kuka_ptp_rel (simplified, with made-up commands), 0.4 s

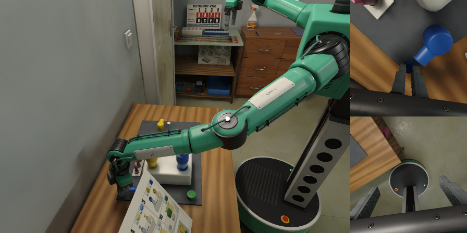R joints 103 29 -75 106 -72 107 -99, 495 -80 475, 0 0 -100, 0 -100 0, 110. L joints 53 53 -54 34 67 -68 -139, 616 760 37, 7 16 -99, -89 45 0, 11. Torso joints 726. Base. Camera 197 1049 764, 39 -68 -62, -88 -48 -2

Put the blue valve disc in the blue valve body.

R: PTP_REL {A1 -0.02, A2 0.04, A3 0.00, A4 -0.03, A5 -0.01, A6 0.00, A7 -0.06}
L: PTP_REL {A1 -4.40, A2 13.23, A3 2.57, A4 25.54, A5 0.87, A6 -10.28, A7 26.07}
L: GRIP(8.3)
